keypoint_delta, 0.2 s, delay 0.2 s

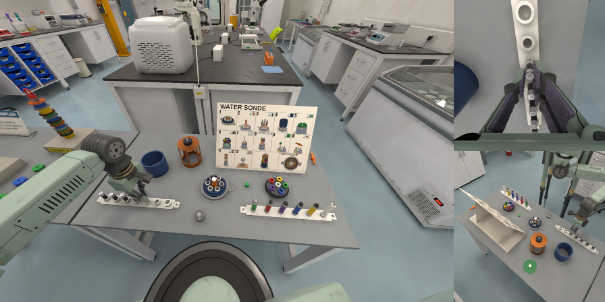R -315 516 282, -1 100 0, -16 0 -99, 12. Base. Camera 580, 0 71 71, 100 0 0

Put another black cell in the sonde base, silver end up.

R524458508500501487501501510 B500500500
